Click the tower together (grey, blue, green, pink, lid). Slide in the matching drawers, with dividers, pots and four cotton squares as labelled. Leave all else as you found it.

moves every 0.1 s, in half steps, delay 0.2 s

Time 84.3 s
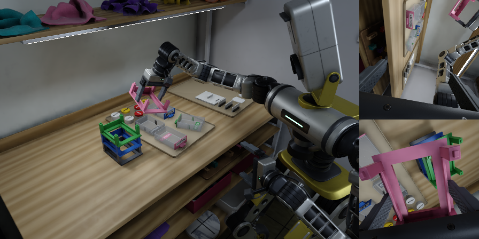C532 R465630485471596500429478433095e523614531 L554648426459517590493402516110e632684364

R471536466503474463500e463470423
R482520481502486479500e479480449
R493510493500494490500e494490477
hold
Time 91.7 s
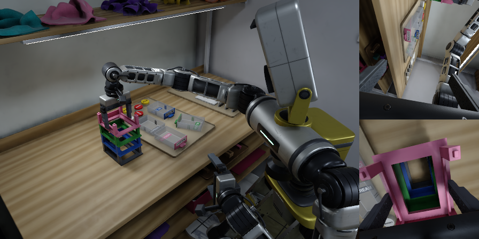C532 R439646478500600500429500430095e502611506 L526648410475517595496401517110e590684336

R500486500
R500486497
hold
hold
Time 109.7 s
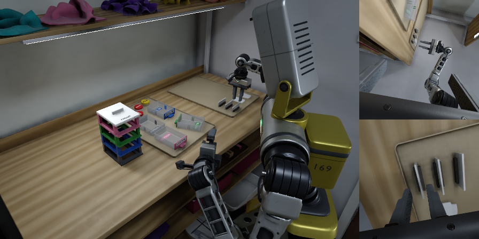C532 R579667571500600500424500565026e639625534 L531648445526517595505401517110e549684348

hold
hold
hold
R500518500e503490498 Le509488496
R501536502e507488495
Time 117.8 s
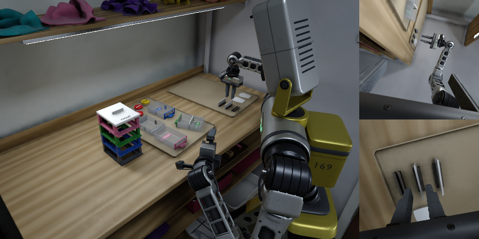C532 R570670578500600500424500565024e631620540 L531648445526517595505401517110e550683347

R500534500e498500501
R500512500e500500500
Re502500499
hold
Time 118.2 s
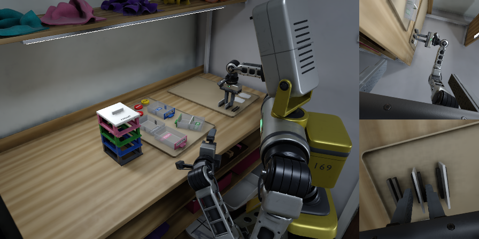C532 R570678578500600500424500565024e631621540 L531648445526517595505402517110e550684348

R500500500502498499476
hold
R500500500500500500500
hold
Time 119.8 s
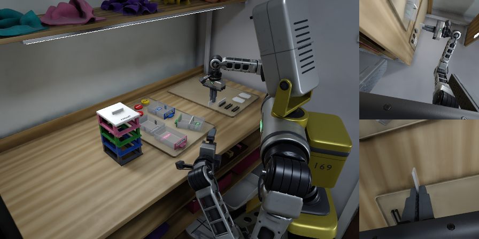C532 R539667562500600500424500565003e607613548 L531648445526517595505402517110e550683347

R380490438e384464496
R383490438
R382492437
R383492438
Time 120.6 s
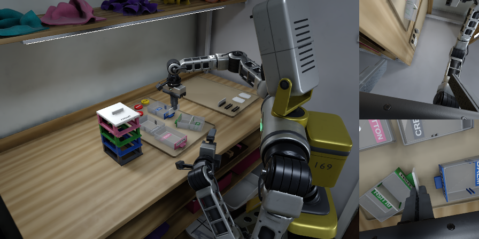C532 R488664535501600500423501564003e557604539 L531648445526517595505402517110e550683347

R407524451
R433520464
R463512482501498502500
R485504496
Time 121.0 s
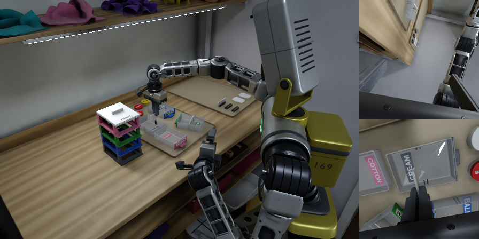C532 R468667525501600500423501564003e539607524 L531648445526517595505402517110e550683347

hold
hold
hold
R501502502
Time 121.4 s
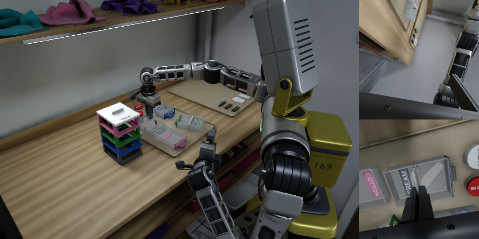C532 R465668523500600500423500564003e537608522 L531648445526517595505401517110e550683347

R501508502
R501516502
R501522502
R500520500
R500514500
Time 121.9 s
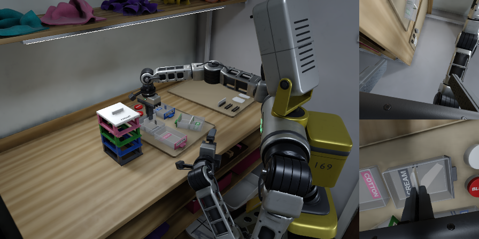C532 R465670524500600500423500564003e537609522 L531648445526517595505401517110e550683347

hold
R500502500
hold
hold
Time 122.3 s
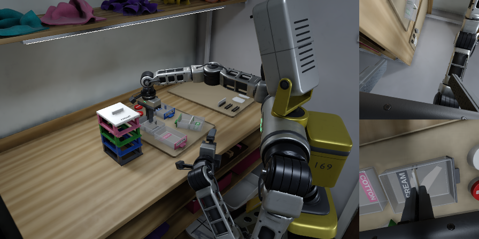C532 R465673524500600500423500564003e537610522 L531648445526517595505401517110e550683347

R500510500
R500518500
R500522500
R500520500498500501513
R500514500
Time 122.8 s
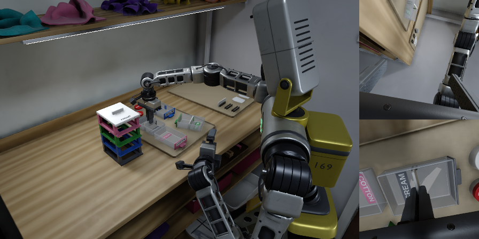C532 R465675524500600500423500564003e537612522 L531648445526517595505401517110e550683347

hold
hold
R500496500
R500478500502500499500
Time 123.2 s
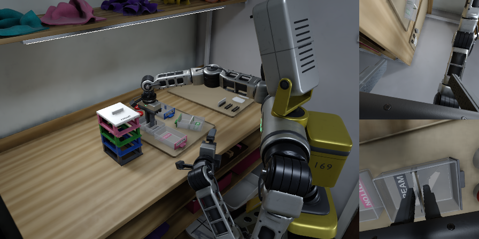C532 R465678524500600499423500564016e537613522 L531648445526517595505401517110e550683347

R503458500
R509440506
R523436515e525460524
R550456533e549468549
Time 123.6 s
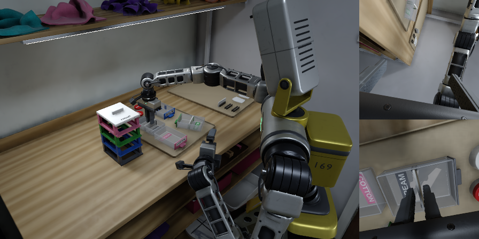C532 R465673524500600500423500563016e537610522 L531648445526517595505401517110e550683347

R577484551e575480567
R597502564
R607504569
R612504572
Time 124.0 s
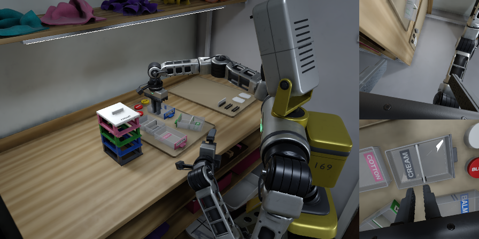C532 R475664530500600500423500564016e547604532 L531648445526517595505401517110e550683347

R614504574
R614504574499502498500
R614504574499502498508
R612504572
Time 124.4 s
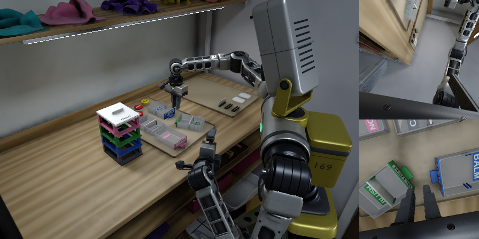C532 R502665547500600500423500564016e577605547 L531648445526517595505401517110e550683347

R612504572
R612504572
R614504574
R614504574502502499500
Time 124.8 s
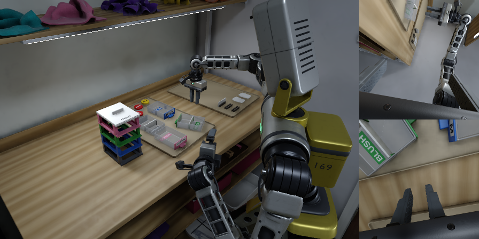C532 R527666563500600499423500564024e600610549 L531648445526517595505401517110e550683347

R611504571
R599504564
R585504555
R555502537
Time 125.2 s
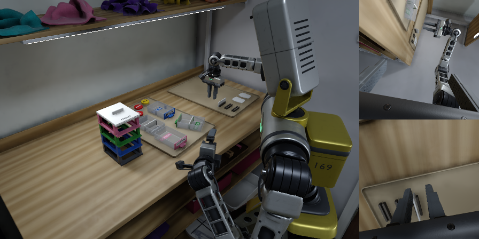C532 R551667578500600500424500565024e617615546 L531648445526517595505401517110e550683347

R531502520
R511500509
hold
hold
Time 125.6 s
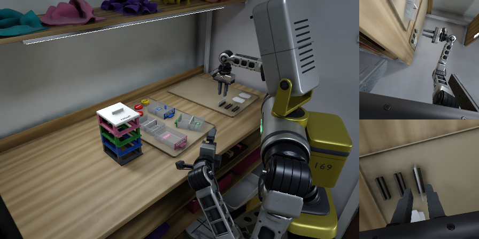C532 R561667585500600500424500565024e621616545 L531648445526517595505401517110e550683347

R499500498
hold
hold
R500518500e499506498
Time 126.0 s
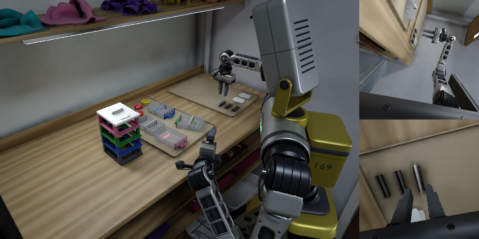C532 R561667585500600500424500565024e621616545 L531648445526517595505401517110e550683347

R500538500e502508499
R498552501e499508498
R500554500498500501500e500502500
R500534500
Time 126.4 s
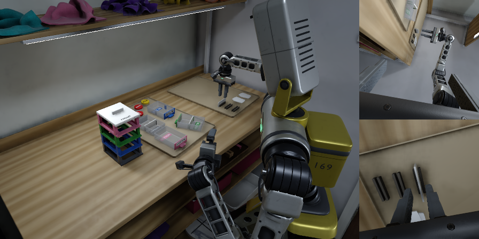C532 R561673585501600500424500565024e621617545 L531648445526517595505401517110e550683347

hold
R498500501
hold
R500500500500500500476
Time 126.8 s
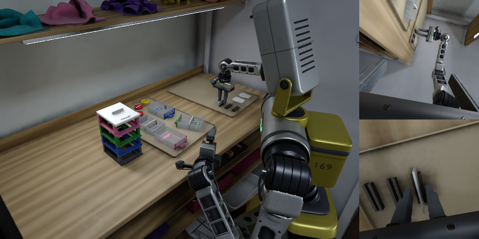C532 R561679585500600499424500565024e620617545 L531648445526517595505401517110e550683347

hold
hold
hold
R500496500
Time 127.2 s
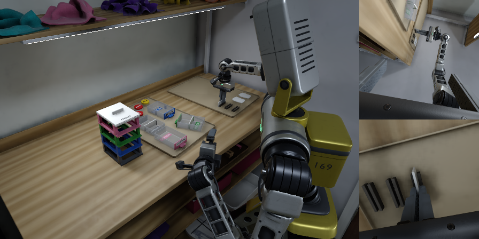C532 R561679586500600499424500565003e620617545 L531648445526517595505401517110e550683347

R500472500500502500500
R501450504500504500500
R501446519500518500500
R502456538500536500500
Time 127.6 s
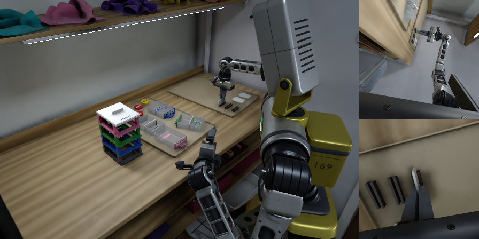C532 R561673586500600499425500566003e621617545 L531648445526517595505401517110e550683347

R503464557500554500500
R505470565502562499500
R504480551502550499500
R502488530503530500500
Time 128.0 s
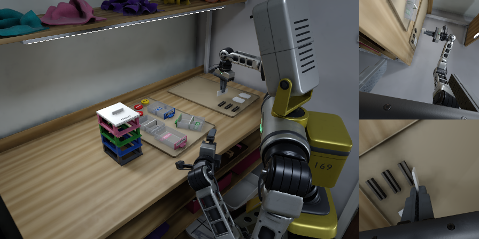C532 R562665597500600499453500588003e614614547 L531648445526517595505401517110e550683347

R502494513501512502500
R501498504500504500500
hold
hold
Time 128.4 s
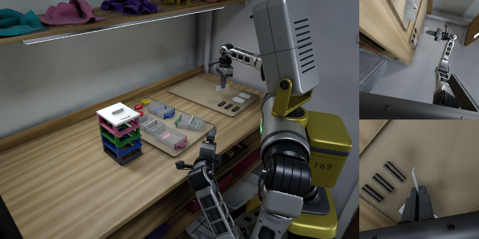C532 R563663601499600500466500594003e612613548 L531648445526517595505401517110e550683347

B500500501
B500500508
B500500521
R497500500 B500500536
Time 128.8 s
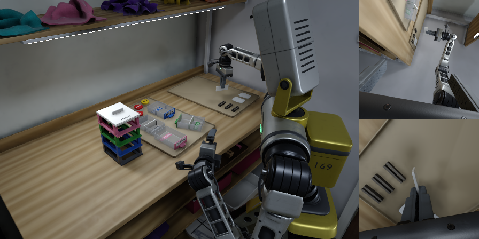C532 R561663600499600500465500594003e610613548 L531648445525517595505402517110e551683347

L499500498 B500500549
R497500500 B500500559
R497500500 B500500567
R497500500500498500500 B500500572
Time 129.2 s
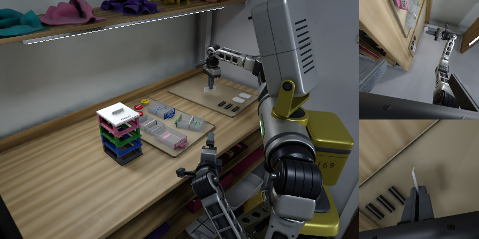C532 R536663595499600500452500588003e592613549 L527648436512517598502402517110e561683342

B500500574
B500500571
B500500566
B500500557
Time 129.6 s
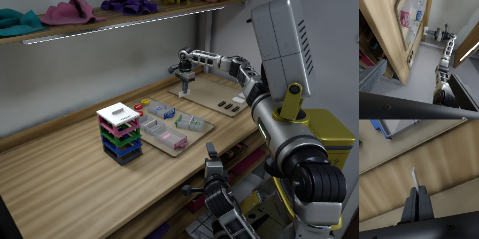C532 R499663578500600500434500575003e564613546 L525648421491517598499401517110e578683337

B500500547
R503500500 B500500533
B500500519
R502500503
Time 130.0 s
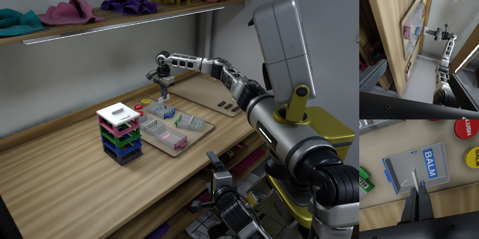C532 R477663563500600500424500565003e546613541 L525648412477517596496401517110e590683336

R502500503
hold
hold
hold
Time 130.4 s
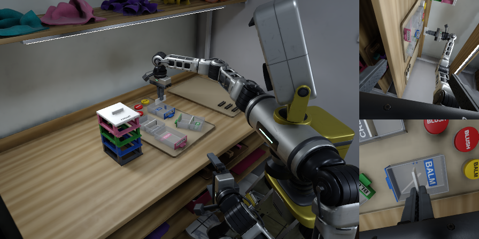C532 R476663562500600500423500564003e545613540 L525648411476517595496401517110e591683336

R499514498
R496528498
R498526497
R498516497
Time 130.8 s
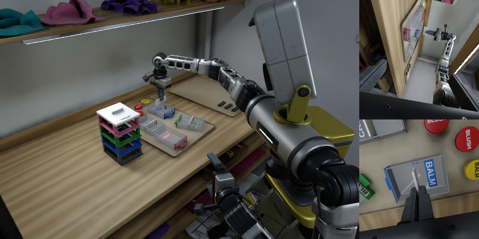C532 R476666562500600500423500564003e545613540 L525648411476517595496401517110e591683336

hold
hold
hold
R501504502
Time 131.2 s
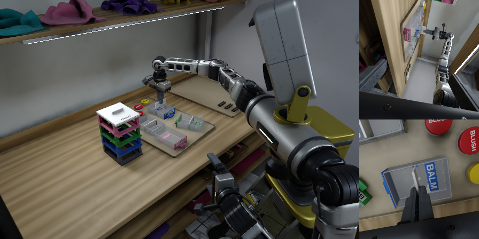C532 R475668562500600500423500564003e544613540 L525648411476517595496401517110e591683336

R501508502
R501516502
R501522502
R500520500
R500514500
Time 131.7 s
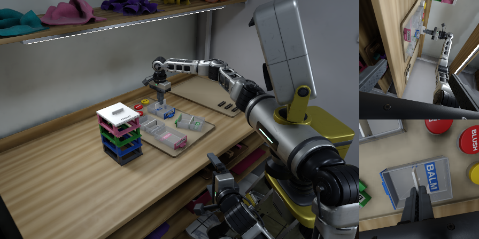C532 R476671562500600500423500564003e544614540 L525648411476517595496401517110e591683336

hold
hold
hold
R500510500
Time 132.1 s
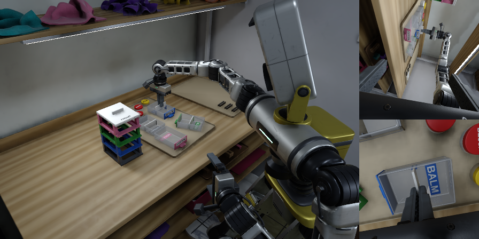C532 R476673562500600500423500564003e544614540 L525648411476517595496401517110e591683336

R500518500
R500522500
R500520500500500500513
R500512500
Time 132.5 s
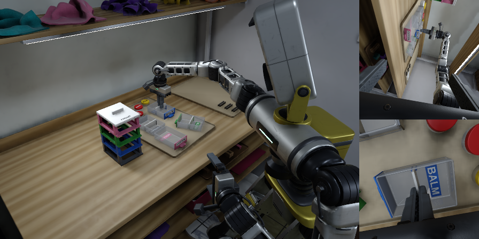C532 R476676562500600500423500564003e544614540 L525648411476517595496401517110e591683336

hold
hold
R500496500
R500474500
R498452501500498500500
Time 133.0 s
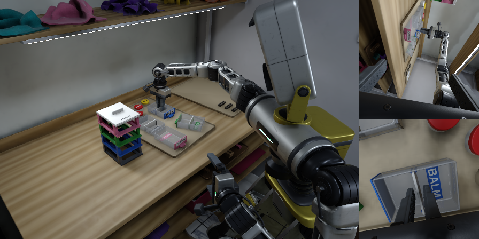C532 R476678562500600500423500564016e544614540 L525648411476517595496401517110e591683336

R491450509505488497500
R484460519510474493540
R468476535517454490540
R456488548525436487540
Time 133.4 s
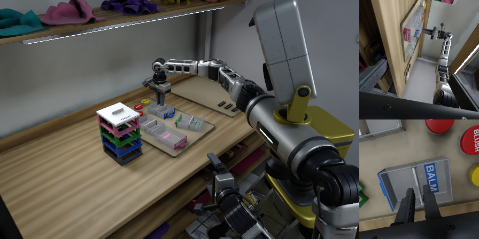C532 R474669563501600502419500559016e541612539 L525648411476517595496401517110e591683336

R446494555534426489500
R441494559537422493500
R438494558538422498500
R438494554536426502500
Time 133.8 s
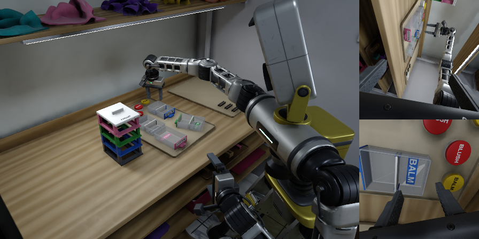C532 R466666572504598519403500522057e531611534 L525648411476517595496401517110e591683336

R450494543528440505500
R466496529519458506500
R482498516511478505500
hold
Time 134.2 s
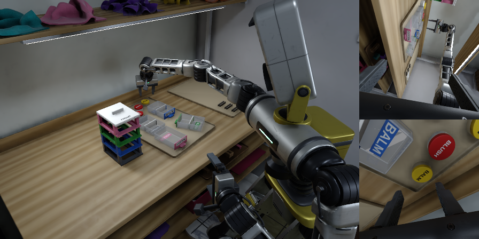C532 R453665584486590541406501467057e527611532 L525648411476517595496401517110e591683336

hold
R500500500
hold
hold
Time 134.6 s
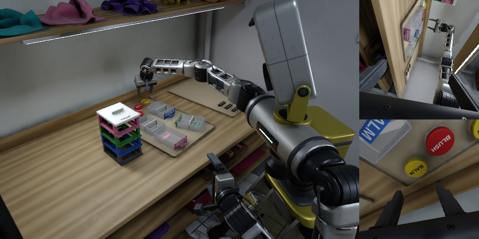C532 R452664585482588543408500462057e528611533 L525648411476517595496401517110e591683336

R500520500
R500540500e496502498 Le500500500
R498554501
R497556500500498503500
R500550500
